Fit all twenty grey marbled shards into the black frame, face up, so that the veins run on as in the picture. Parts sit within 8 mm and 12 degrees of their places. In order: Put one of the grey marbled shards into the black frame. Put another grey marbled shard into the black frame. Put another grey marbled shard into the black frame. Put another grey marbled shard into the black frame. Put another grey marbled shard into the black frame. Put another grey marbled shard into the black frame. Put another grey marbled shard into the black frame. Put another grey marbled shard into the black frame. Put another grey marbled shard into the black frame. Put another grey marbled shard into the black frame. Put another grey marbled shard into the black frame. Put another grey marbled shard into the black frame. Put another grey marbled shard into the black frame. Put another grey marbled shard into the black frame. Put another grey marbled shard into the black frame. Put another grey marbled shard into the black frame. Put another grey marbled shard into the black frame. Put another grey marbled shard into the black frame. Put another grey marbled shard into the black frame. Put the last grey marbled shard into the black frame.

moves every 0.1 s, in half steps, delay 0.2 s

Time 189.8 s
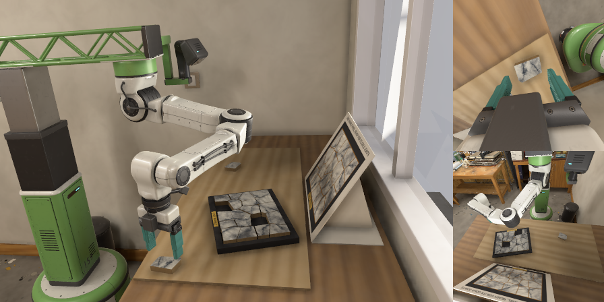C521 R453641440500600500412500548077e504579505

R500528500
R500522500
R500514500
hold
R500502500
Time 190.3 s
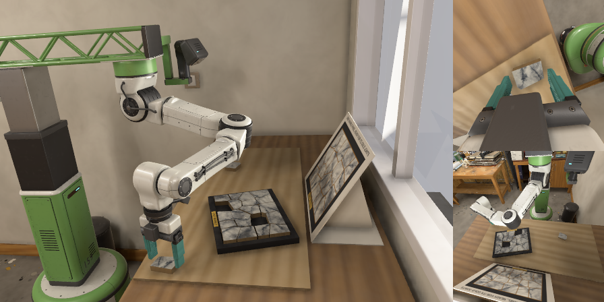C521 R453648440500600500412500548077e504583505

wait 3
R499498502500500500460
R499498502500500500460
R500498500500500500460
hold
hold
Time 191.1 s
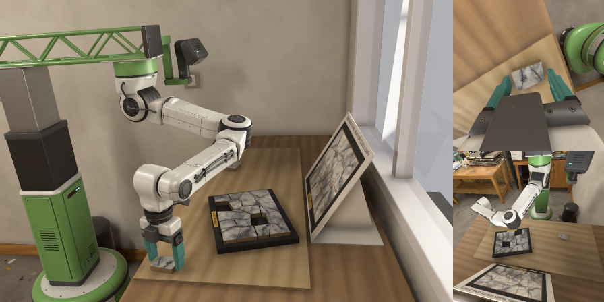C521 R453648440500600500412500548077e504583506

R500500500500500500460
R500500500500500500460
R500500500500500500490
R500490500500500500490
R500470500500500500490
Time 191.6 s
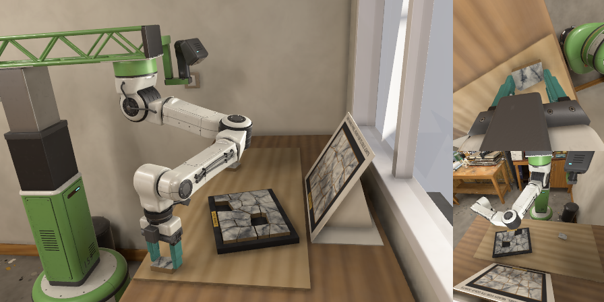C521 R453648440500600500412500548062e504583505

R501454503500502500500e508468502
R504450509500504500500
R515456528500514500500
R532468555500528500500
R548480581500542500500
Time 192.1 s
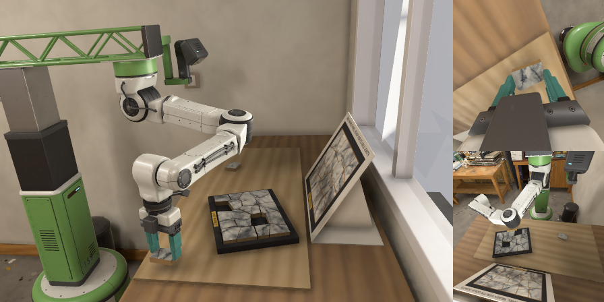C521 R454639442500600500413500550062e506577507

R560492598500552500500e544484611
R566498608500556500500
R568500612502558501500
R567500611502558501500
R565502610501558498500e511480641
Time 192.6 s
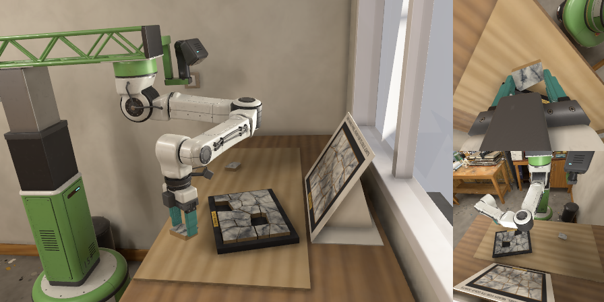C521 R468636465500600499441501581062e516574537

R566504608501556498500e498480639
R565506605503556499500e488480636
R557506595502550501500e480484622
R546504576500540500500
R532502552500528500500
